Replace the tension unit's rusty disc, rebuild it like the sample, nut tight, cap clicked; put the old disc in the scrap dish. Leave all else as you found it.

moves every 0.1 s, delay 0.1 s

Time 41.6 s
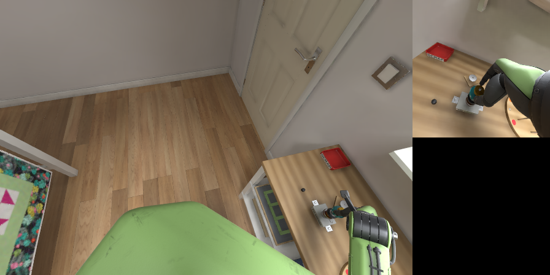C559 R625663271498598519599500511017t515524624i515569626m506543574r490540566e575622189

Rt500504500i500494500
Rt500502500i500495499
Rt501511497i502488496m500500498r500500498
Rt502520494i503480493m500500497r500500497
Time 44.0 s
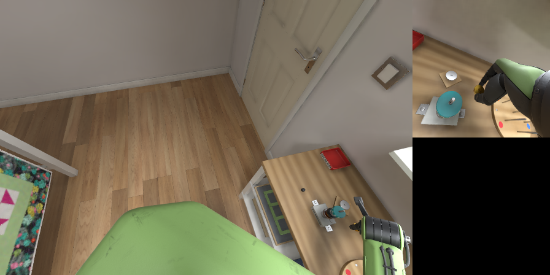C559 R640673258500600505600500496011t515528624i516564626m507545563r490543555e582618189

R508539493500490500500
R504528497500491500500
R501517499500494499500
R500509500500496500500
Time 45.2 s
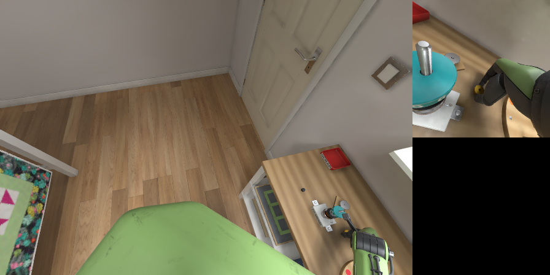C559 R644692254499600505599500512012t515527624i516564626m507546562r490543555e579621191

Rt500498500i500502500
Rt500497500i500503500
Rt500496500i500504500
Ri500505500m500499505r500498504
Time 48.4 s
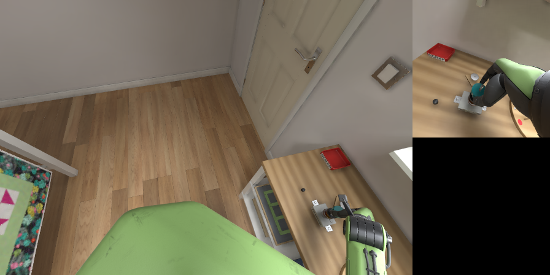C559 R625667271498597524599500510023t515520625i515573626m506543574r490541566e574621187

Rt501517496i501486496m500500497r500500497
Rt501517496i501485496m500500497
Rt501517496i501484496m500500497r500500497
R500498500m500500497r500500497
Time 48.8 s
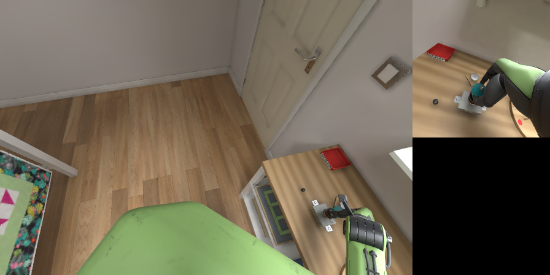C559 R625667271498597524599500510021t515522624i515572625m506544571r490541563e574621187

R500495500500501500500m500500497
R500487500500503500500m500500497r500500497
R499479500500505500500
R499471500500508500500i503484497m500500497r500501497
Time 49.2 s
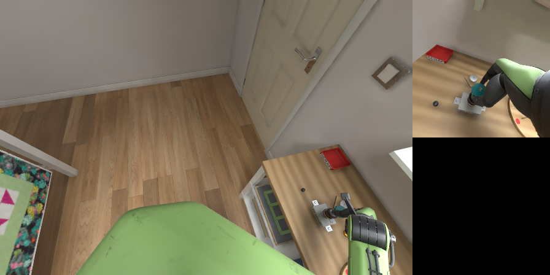C559 R625664271498597524600500508021t515522624i514572625m506544568r490541560e575621187

R498469499500508500500
R488479497500502500500m500500497r500501498
R477494493500494500500
R470509489500487500500
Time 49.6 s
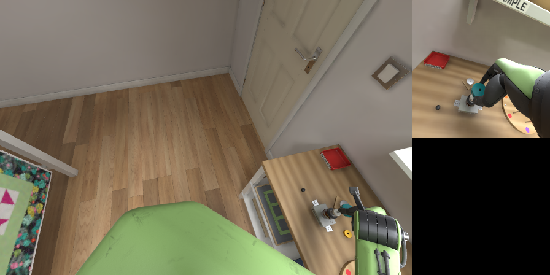C559 R621653270500597524600500501021t515522624i515572626m506544564r490542557e578620187

R468520488500484500500i502483496m500501499r500501499
R471531489500483501500
R476539490500483500500
R482545492500485500500
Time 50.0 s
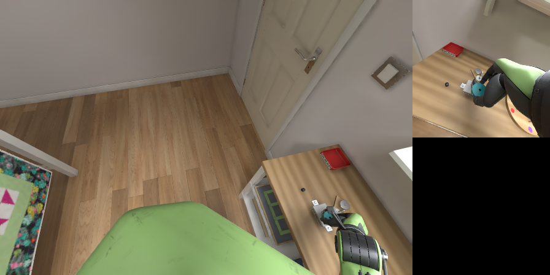C559 R609663265494597523597500525021t515522624i516572626m506544563r490543556e570618176

R487548494500488500500
R491548496500491500500
R495543498500494500500
R498532500
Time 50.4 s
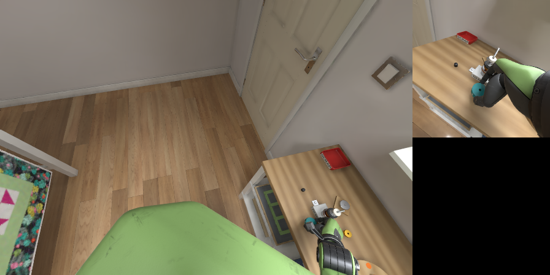C559 R604684262490597522591500541021t515522624i516572626m506545563r490543556e560620174

R500521500501499500500
R500512500500499500500
R500506500
hold
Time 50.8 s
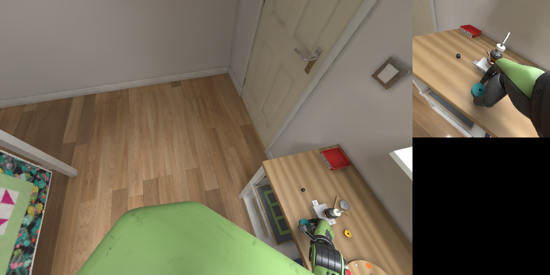C559 R603692262489597521590500544021t515522624i516572626m506545563r490543556e556623177

hold
Rt501512498i501487497
Rt500504499i500496499
Rt500499500i500501500
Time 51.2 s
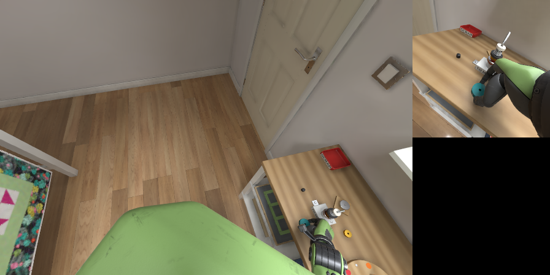C559 R604692262489597521590500544022t515522624i515572625m506545563r490543556e556623177

Rt500498500i500502500
Rt500497500i500503500
Rt500496500i500504500
Rt500496500i500504500m500499505r500498504
Rm500498507r500497506
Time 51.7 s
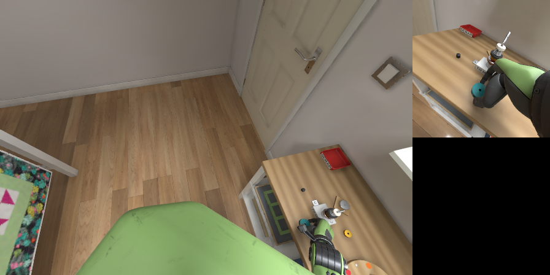C559 R604692262489597521590500544027t515518624i515576625m506545563r490543556e556623177

Rm500499509r500497507
Rm500500506r500499506
R500499500501500500500m500501504r500500504
R500491499502502501500
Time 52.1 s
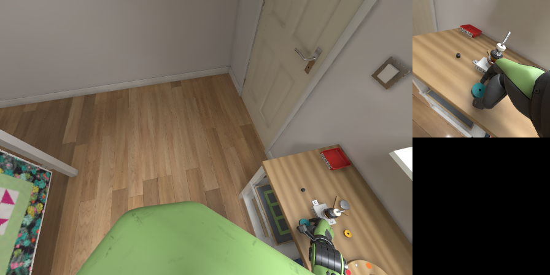C559 R604693262489597521590500544030t515516624i515578625m506543572r490540563e556623177

R502482498503505502500
R510473494506508502500m500500501r500500501
R519468489509512503500
R530473488509514503500
